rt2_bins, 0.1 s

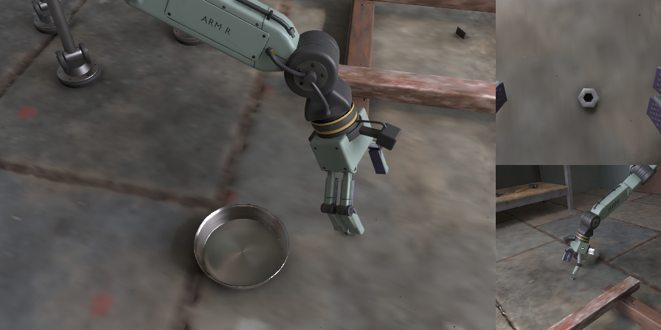R 782 119 80, 43 21 -88, 44 -90 0, 120. Camera 1039 -246 653, -56 33 -76, 53 85 -2

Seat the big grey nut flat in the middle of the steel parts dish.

0 128 125 123 128 128 127 85
